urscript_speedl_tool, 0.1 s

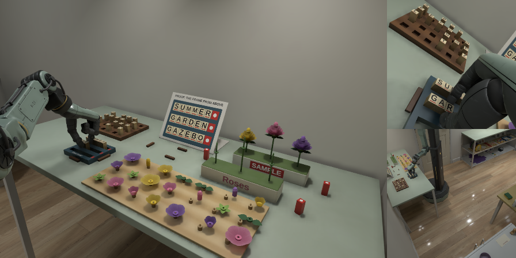R -380 401 839, 0 100 2, 60 -1 80, 6, tips 19 38 148, 21 73 150, 8 54 76, -13 52 67. Camera 445, 1 38 93, 100 -3 0

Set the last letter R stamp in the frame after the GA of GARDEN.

speedl(in_tool([-0.001, 0.003, -0.047, 0.00, 0.00, 0.00]), a=5)
rq_move(237)
set_thumb([0.000, 0.000, 0.000])
set_index([0.000, 0.000, 0.000])
set_middle([0.000, 0.000, 0.000])
set_ring([0.000, 0.000, 0.000])
